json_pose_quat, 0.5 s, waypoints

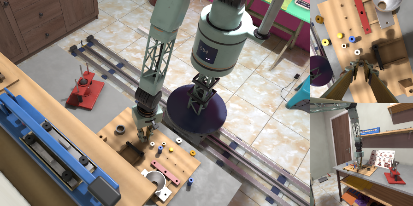R 740 66 48, 0 0 -100, 89 -45 0, 20. Camera 1284 482 1262, -49 -34 -80, -65 76 7
{"arm": {"position": [0.740, 0.066, 0.048], "rotation": [0.000, -0.852, -0.524, 0.000], "gripper": 0.020}}

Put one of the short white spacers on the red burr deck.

{"arm": {"position": [0.741, 0.050, 0.086], "rotation": [0.002, -0.856, -0.516, -0.001], "gripper": 0.011}}
